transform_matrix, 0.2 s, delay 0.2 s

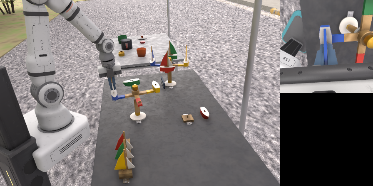R 360 -104 207, 2 -3 -100, 70 -72 3, 5. Base. Camera -477 -873 737, 72 52 -46, 55 -83 -9
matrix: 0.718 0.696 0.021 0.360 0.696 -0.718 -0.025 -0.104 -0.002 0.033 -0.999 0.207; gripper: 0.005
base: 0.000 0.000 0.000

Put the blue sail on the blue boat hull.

matrix: 0.723 0.691 -0.005 0.363 0.691 -0.723 -0.004 -0.106 -0.006 -0.001 -1.000 0.208; gripper: 0.030
